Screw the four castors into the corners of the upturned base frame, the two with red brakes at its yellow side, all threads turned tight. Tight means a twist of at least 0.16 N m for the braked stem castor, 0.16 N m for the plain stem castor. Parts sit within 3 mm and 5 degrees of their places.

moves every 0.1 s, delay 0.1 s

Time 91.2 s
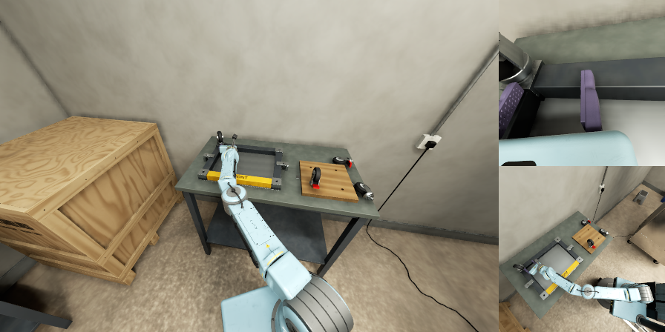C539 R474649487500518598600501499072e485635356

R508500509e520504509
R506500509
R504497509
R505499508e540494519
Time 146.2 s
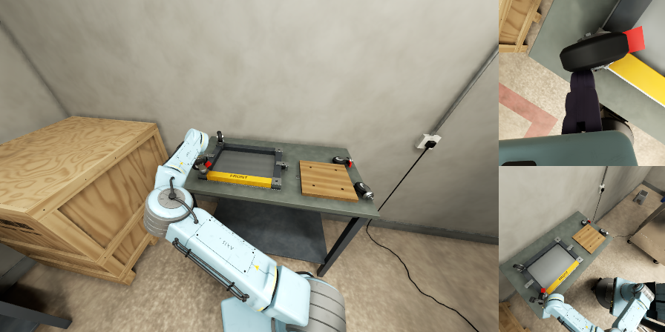C539 R432631413473587542584500555000e451588310

R491499533
R505499535
R518500530
R529500522
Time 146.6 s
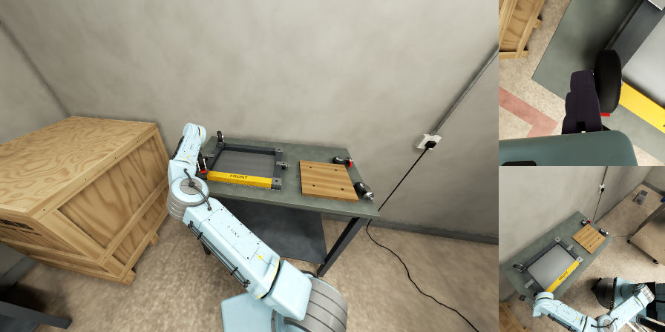C540 R430631426473587542584500555000e458593324

R535501509
R535502495
R529502481
R519502471e484490470
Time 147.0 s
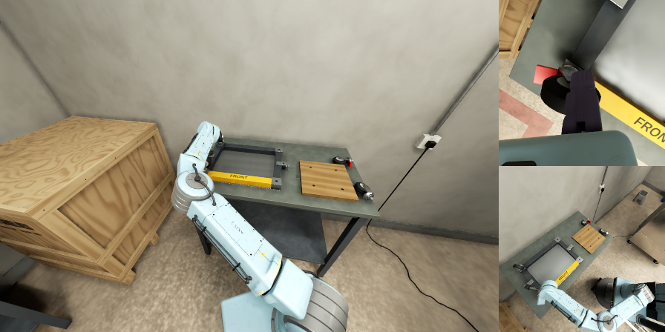C540 R444632428473587542584500555000e461590327

R505501465
R491501466
R479500473
R469500482
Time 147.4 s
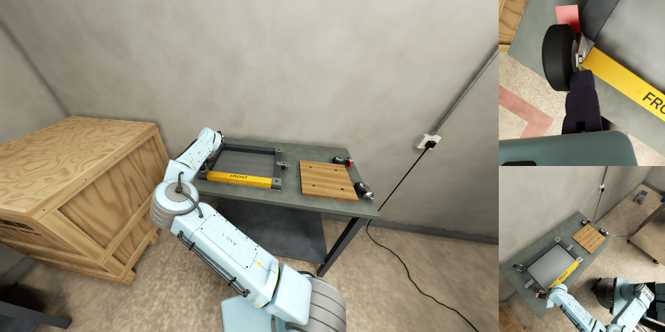C539 R445632414472587542584500555000e454586313

R465500496
R466499510
R474499522
R485499531
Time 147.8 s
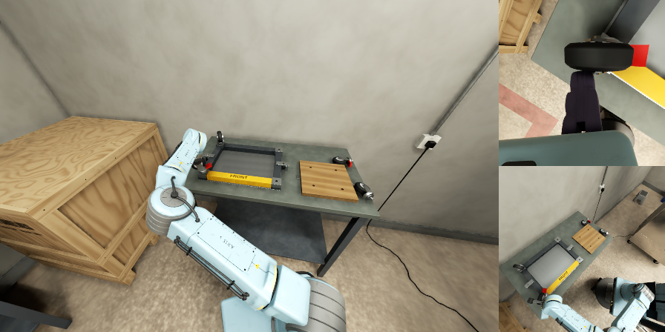C539 R431632414473587542584500555000e452588311

R499499534
R513499533
R525500525
R534501515e509498510
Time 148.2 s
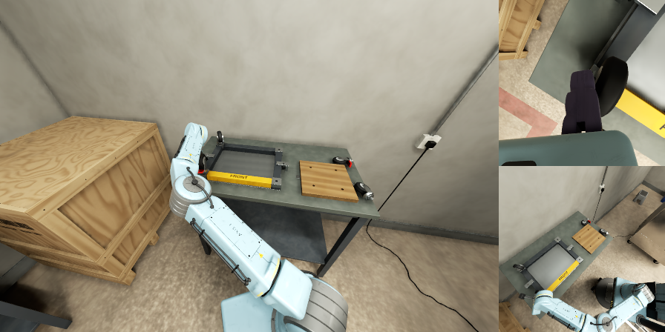C540 R432631428473587542584500555000e459593326

R535502500e499494496
R531502486
R523502475
R512502467
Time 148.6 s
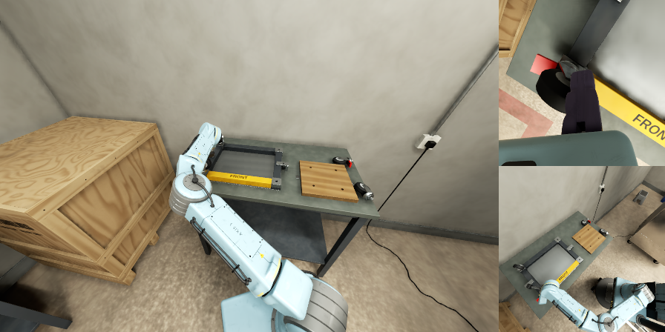C540 R445632426472587542584500555000e460590325

R497501465
R483501468
R473500479
R466499490e491509489
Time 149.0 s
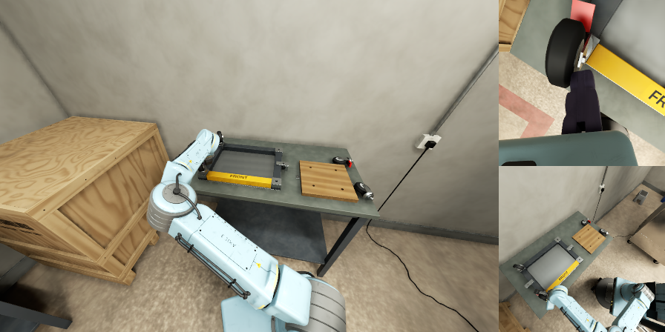C539 R443633413472587542584500555000e453586312

R466499504
R469499517
R481499528
R493499535
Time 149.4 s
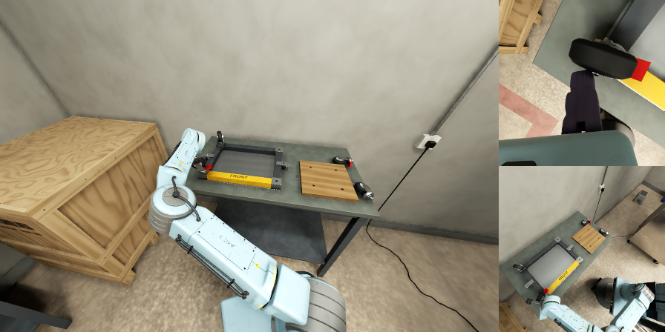C539 R429632416473587542584500555000e452590313

R507499535
R520500529
R531500518
R536502506
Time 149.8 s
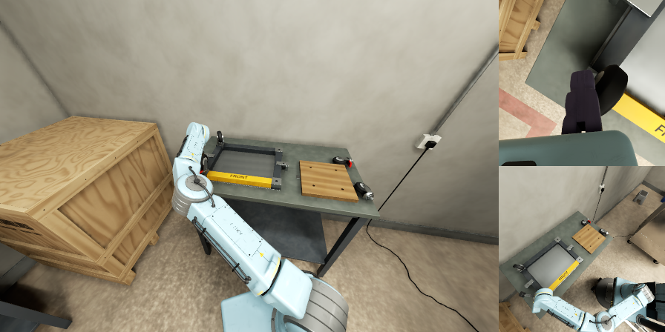C540 R433632429473587542584500555000e460593327

R534502492
R527502479
R516502470e484490470
R503502465
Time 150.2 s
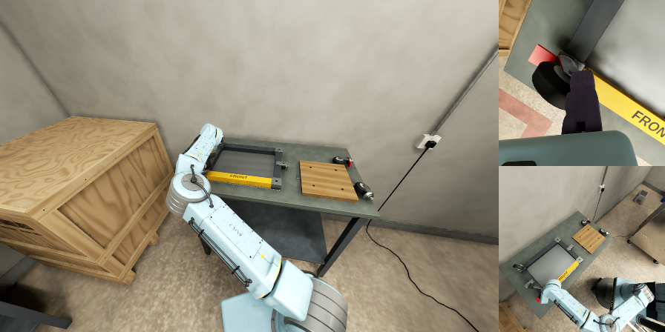C540 R447633424472587542584501555000e459588323

R489501467
R477500473
R471500484
R471500495
